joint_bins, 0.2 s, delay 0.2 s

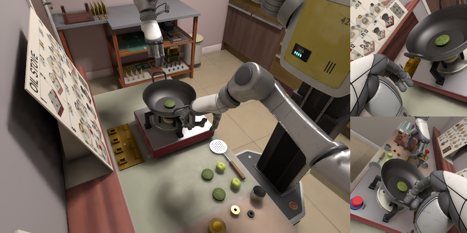R joints 77 96 -84 113 133 -53 -63, 512 -396 267, 0 0 -100, 19 98 0, 55, tips 13 15 134, 25 86 135, 7 86 135, -11 43 71. L joints 65 39 -77 131 35 -75 69, 512 -31 205, 0 0 -100, -79 62 0, 55, tips 13 -15 134, 26 -86 135, 7 -86 135, -11 -44 71. Torso joints 791. Base. Camera 799 350 699, -32 -64 -69, -90 44 1

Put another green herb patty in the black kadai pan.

128 128 128 128 128 128 128 134 128 128 128 128 128 128 128 128 128 128 128 128 111 136 121 120 114 150 113 135 128 128 128 128 128 128 128 128 128 128 128 128 128 128 128 128
